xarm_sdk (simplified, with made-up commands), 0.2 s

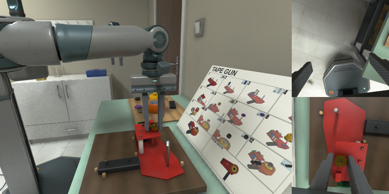R 333 -760 100, 0 0 -100, -86 51 0, 32. L 590 -12 240, 0 0 -100, 0 -100 0, 128. Base. Camera 57 -1098 334, 57 77 -30, 80 -60 -3
right.set_servo_cartesian([333.2, -760.0, 99.6, 179.7, 0.0, -120.7])
right.set_gripper_position(212)
left.set_servo_cartesian([589.5, -12.0, 239.8, -179.9, 0.1, 0.0])
left.set_gripper_position(850)
base.move(0.0, 0.0, 0.0)

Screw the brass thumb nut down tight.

right.set_servo_cartesian([333.5, -759.8, 100.2, 179.9, 0.2, -84.4])
left.set_servo_cartesian([589.5, -12.1, 240.2, -179.9, 0.1, 0.0])
base.move(0.1, 0.0, 0.0)
